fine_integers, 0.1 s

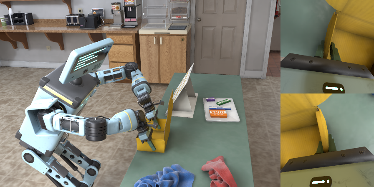R 608 -113 28, 44 -2 -90, -2 -100 1, 9. L 607 112 36, 43 -2 -90, 0 -100 2, 20. Base. Camera 837 -1436 952, -20 89 -40, 98 19 -5
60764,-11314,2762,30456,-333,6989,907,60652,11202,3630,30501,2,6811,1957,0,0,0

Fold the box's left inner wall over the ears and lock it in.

60755,-11162,2361,30441,-98,7100,645,61358,11356,2880,30473,-197,6804,1877,20,-4,4
